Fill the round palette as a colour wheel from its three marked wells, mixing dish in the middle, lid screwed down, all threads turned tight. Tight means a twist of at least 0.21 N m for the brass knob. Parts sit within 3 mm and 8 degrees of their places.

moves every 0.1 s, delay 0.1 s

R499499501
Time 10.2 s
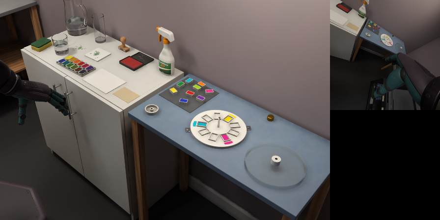C538 R408666458500600500586500551096t515488623i521606624m504606625r487607622l472604602e327581496

hold
Ri501500500r500489501l500498501
Ri502500500m501500500r500458494l502476507
Ri502500500m502500500r502437467l506446496
Rm502500500r503450448l507439468
Rl505462455
Rl501489465
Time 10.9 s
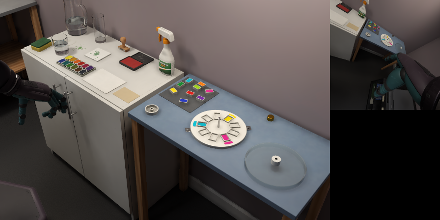C538 R408666458500600500586500551096t515488623i523606624m506606625r490540580l478541586e327581496

Rl500500486
Rr500501495l501500495
Rl501501497 B501498500
Rr500500498l501500498 B505494500
Rr500500499l500501499 B511489500
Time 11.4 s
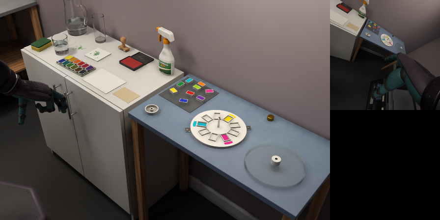C538 R408666457500600500586500551096t515488623i523606624m506606625r490540567l479538561e328581495

B517483500
B521477499
B526472499
B530467499
B534463499
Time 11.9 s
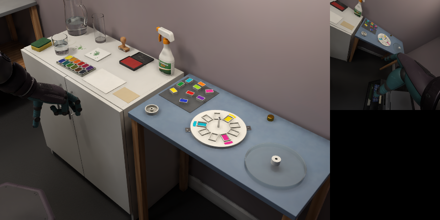C538 R424666453500600500586500551096t515488623i523606624m506606625r490540566l479539560e345581490

B538459499
B541456499
B543454499
R500500500 B545451499
B547449499
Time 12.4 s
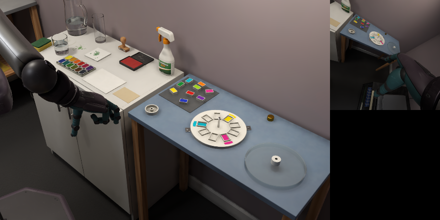C538 R454666443500600500586500550096t515488623i523606624m506606625r490540566l479539560e377581480

B548448499
B548448499
B548449499
B547450499
B546451499
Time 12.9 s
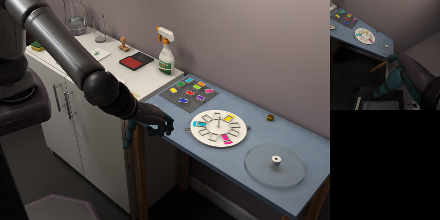C538 R491666431500600500587500550096t515488623i523606624m506606625r490540566l479539560e414581469

B544452499
B541455499
B538459499
B534463499
B530467499
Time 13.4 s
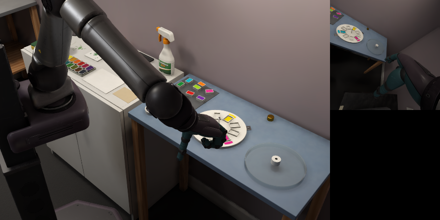C538 R523667420500600500587500550096t515488623i523606624m506606625r490540566l479539560e444581459

B526472499
B522477499
B517482499
B512487500
B506493500
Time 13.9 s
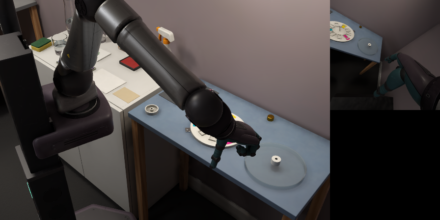C538 R540666415500600500587500549096t515488623i523606624m506606625r490540566l479539560e460581454

hold
hold
hold
hold
hold
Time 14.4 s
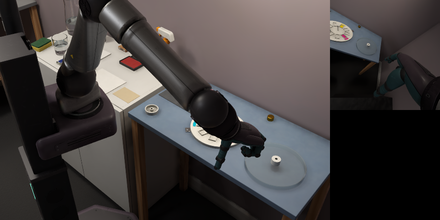C538 R541666414500600500587500549096t515488623i523606624m506606625r490540566l479539560e460581454

hold
hold
R497500511500497500500t500504501i500494501m500495500
R496501522500494500500t500512501i500485501m500488500
R494502537500490500500i501486501m500488500
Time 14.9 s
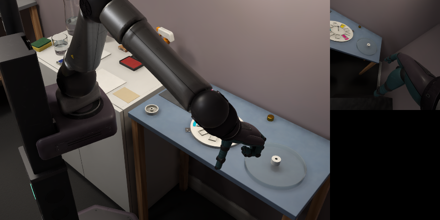C538 R541667417500600500586500552092t515493624i523598626m506601625r490540566l479539560e460581455

R492503549500487500500t500513500i501489500m500488500
R490504559500484500500t500512500i500489500m500488500
R489504566500482500500t500513500i500489500m500488500
R489504569500481500500t500513500i500489500m500488500
R489504570500480500500t500511500i500488500m500488500
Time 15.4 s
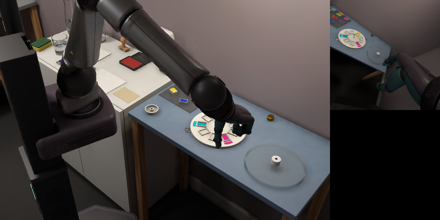C538 R538668440500600500572500569052t515513624i524579626m506581625r490540566l479539560e456576463

R489505570500480500500t500510500i500495500m500489500
R489505570500480500500t500504500i500495500m500495500
R489505571501481500500t500502500m500496500
R489505570501481500500t500499500i500499500m500499500
R489505570501481500500t500504499i500497499m500497499r500500499l500500499
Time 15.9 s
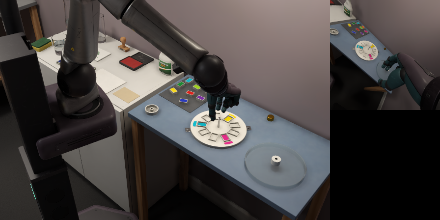C538 R533671470500600500550500587035t515521624i524571626m506570625r490540566l479539560e453573470

R489505570500480500500t500503500i500499500m500499500
R489505570500480500500t500504499i500497499m500498499
R488505570500480500500t500508499i499496499m500496499r500500497l500500498
R489504570501481500500t500500501i500501500m500501500r500500501l500500501
R488505570501481500500t500498501r500500501l500500501
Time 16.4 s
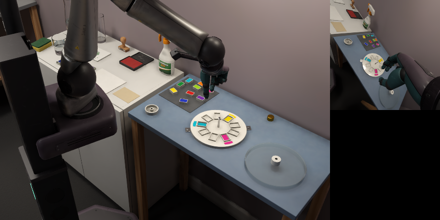C538 R529673499500600500523500597024t515528624i523567625m506567624r490540564l479539558e454572475

R489505570501481500500
R489505570500480500500t500498500
R489504570500480500500
R489504569500480500500
R489505569501481500500
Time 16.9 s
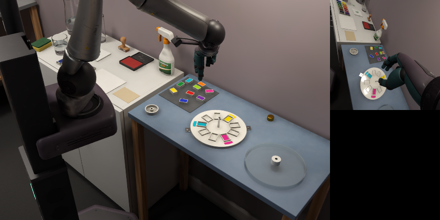C538 R525675529500600499495501600031t515524624i524570625m506570625r490540566l479539560e461574479

R488505569501481500500
R488505570501481500500
R489504570501481499500
R489504570500481499500
R489504569500480499500
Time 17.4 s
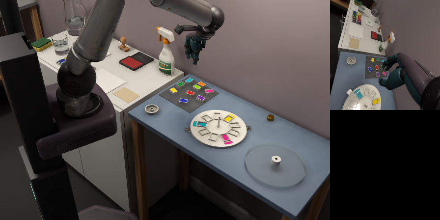C538 R521677558500600500467500594031t515524624i524570625m506570625r490540566l479539560e474580488

R488505569500480500500
R488505569501480500500
R489505569501481500500
R489505568501481500500
R489504565500482500500
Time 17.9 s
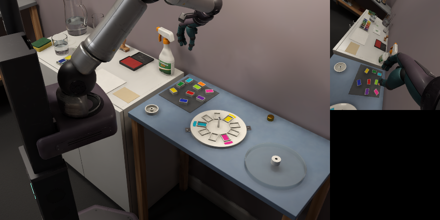C538 R517680587500600500442500581031t515524624i524570625m506570625r490540566l479539560e487592504

R490504559500483500500
R492503549501486500500
R494503537501490500500
R496501522501494499500
R497500510
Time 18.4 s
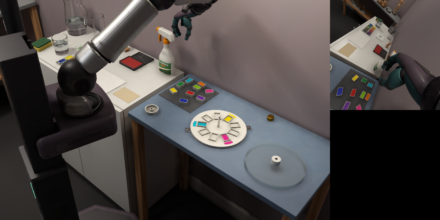C538 R514681608500600500427500569031t515524624i524570625m506570625r490540566l479539560e491604520

hold
R499499499500500500500
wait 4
R500499498
R500498497
hold
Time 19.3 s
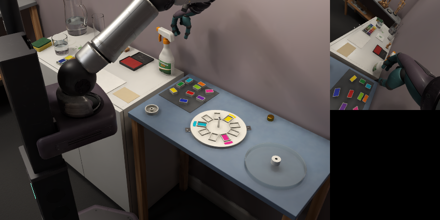C538 R514681608500600500427500568031t515524624i524570625m506570625r490540566l479539560e491604521

hold
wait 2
R499500498
R499504498e499505502
R499509498e499511502
R499515499e500518502
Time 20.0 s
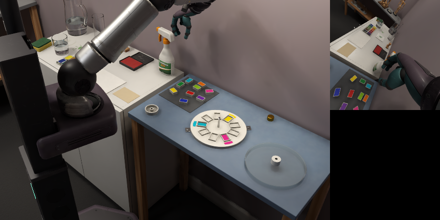C538 R514682608500600500427500568031t515524624i524570625m506570625r490540566l479539560e491605521

R500521499e501524501
R500527499e502528501
R500533498e502530501
R500531498e502530501
R500528498e501529501
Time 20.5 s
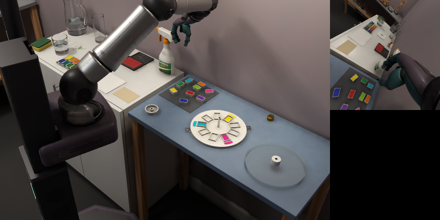C538 R514693608500600500427500568031t515524624i524570625m506570625r490540566l479539560e491616521

R500526499e500528501
R499526499e500528501
R499527499e501528501
R499526498e501527500
R500524498e501527500
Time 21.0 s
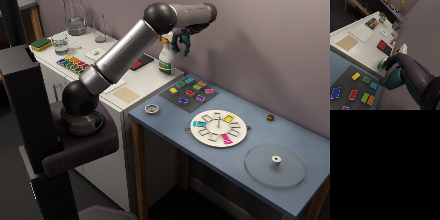C538 R514705608500600500427500568031t515524624i524570625m506570625r490540566l479539560e492627521

R500523498e500527500
R500524499e500528501
R499526499e500528501
R499527499e500528501
R499527498e501528501
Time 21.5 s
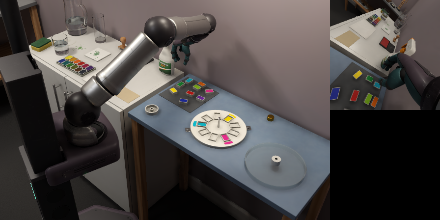C538 R514715608500600500427500568031t515524624i524570625m506570625r490540566l479539560e491638521

R500526498e501528501
R500525499e500528501
R500526499e501529501
R499525499e500528501
R499526499e500528500
